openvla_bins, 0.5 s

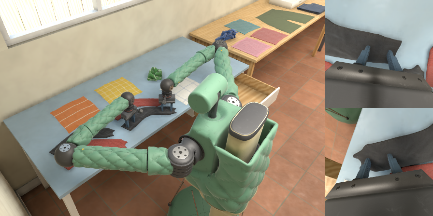R 32 9 1834, 1 75 66, -100 1 0, 49. L -211 100 1734, 1 75 66, -57 55 -61, 49. Base. Camera 2031, -1 -75 -66

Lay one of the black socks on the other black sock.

128 128 128 128 128 128 93 128 128 129 128 128 128 98 128 128 128
